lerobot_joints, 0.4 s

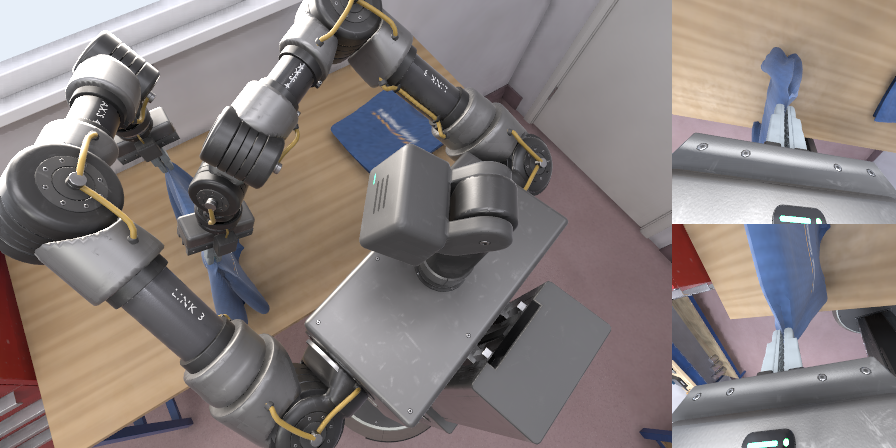R joints 124 -13 -89 99 -60 15 48, 368 194 369, 10 37 -92, -25 -89 -38, 4. L joints 130 5 -130 77 -64 46 -38, 593 135 368, 0 -1 -100, -28 -96 1, 3. Torso joints 765. Base. Camera 39 202 1021, 29 -29 -91, -73 -68 -2
{"right_j1.pos": 123.7, "right_j2.pos": -12.6, "right_j3.pos": -88.8, "right_j4.pos": 98.9, "right_j5.pos": -60.2, "right_j6.pos": 15.3, "right_j7.pos": 48.0, "right_grip.pos": 3, "left_j1.pos": 129.7, "left_j2.pos": 5.4, "left_j3.pos": -130.5, "left_j4.pos": 76.8, "left_j5.pos": -64.1, "left_j6.pos": 46.4, "left_j7.pos": -38.2, "left_grip.pos": 2, "t1.pos": 765.2, "forward.pos": 0.0, "left.pos": 0.0, "turn_left.pos": 0.0}

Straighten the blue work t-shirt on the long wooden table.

{"right_j1.pos": 120.4, "right_j2.pos": -9.3, "right_j3.pos": -90.1, "right_j4.pos": 108.6, "right_j5.pos": -61.1, "right_j6.pos": 11.6, "right_j7.pos": 51.7, "right_grip.pos": 0, "left_j1.pos": 125.2, "left_j2.pos": 4.6, "left_j3.pos": -125.3, "left_j4.pos": 79.8, "left_j5.pos": -62.1, "left_j6.pos": 41.1, "left_j7.pos": -31.1, "left_grip.pos": 5, "t1.pos": 765.3, "forward.pos": 0.0, "left.pos": 0.0, "turn_left.pos": 0.0}
